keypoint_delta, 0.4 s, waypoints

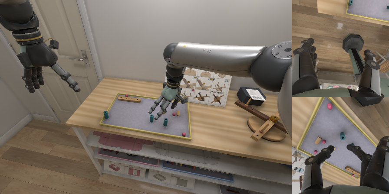R 120 478 482, -1 100 0, -84 -1 -55, 33, tips 0 -26 145, 23 100 131, 0 25 146, -23 103 129. L -314 258 370, 0 100 0, 99 0 -12, 126, tips 0 76 145, 23 -74 147, 0 -74 147, -23 -74 147. Base. Camera 612, 0 64 77, 100 0 0

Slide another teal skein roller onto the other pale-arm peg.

R492550496504500503497500497t500500500i500502498m500501500r500500500 L496500497501500501501500501 B500500500
